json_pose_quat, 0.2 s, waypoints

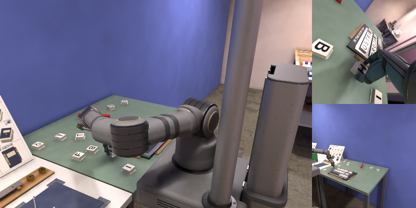R 409 -21 38, 0 0 -100, -20 -98 0, 18, tips 13 18 104, 12 60 105, 5 37 59. Base. Camera -136 708 587, 41 -84 -35, -89 -45 3
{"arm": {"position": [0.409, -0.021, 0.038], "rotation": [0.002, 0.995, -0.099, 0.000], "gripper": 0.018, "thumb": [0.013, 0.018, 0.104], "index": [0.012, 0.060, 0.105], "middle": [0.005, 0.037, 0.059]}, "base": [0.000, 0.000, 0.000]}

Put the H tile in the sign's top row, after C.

{"arm": {"position": [0.410, -0.078, 0.055], "rotation": [0.002, 0.996, -0.086, 0.001], "gripper": 0.003, "thumb": [0.014, 0.035, 0.100], "index": [0.015, 0.043, 0.100], "middle": [0.005, 0.037, 0.056]}}
